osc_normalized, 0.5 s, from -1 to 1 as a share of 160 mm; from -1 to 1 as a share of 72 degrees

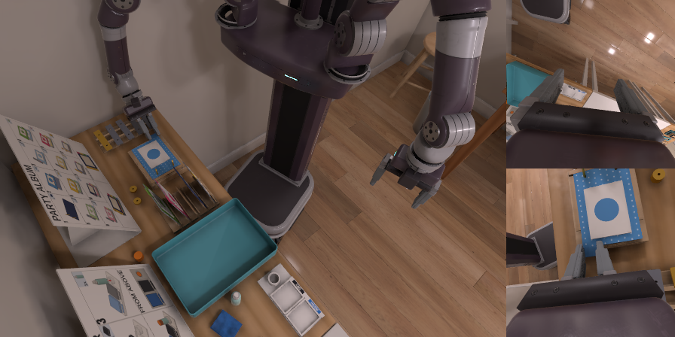R 389 -309 843, 16 58 -80, 96 -29 -1, 23. L 302 452 1110, 0 0 -100, 0 100 0, 94. Base. Camera 828 361 1765, -48 -27 -83, -56 82 6

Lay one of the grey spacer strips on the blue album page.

[-0.006, -0.010, 0.013, 0.000, 0.000, 0.000, 0.19, 0.000, 0.000, 0.000, 0.000, 0.000, 0.000, -1.00, 0.000, 0.000, 0.000]
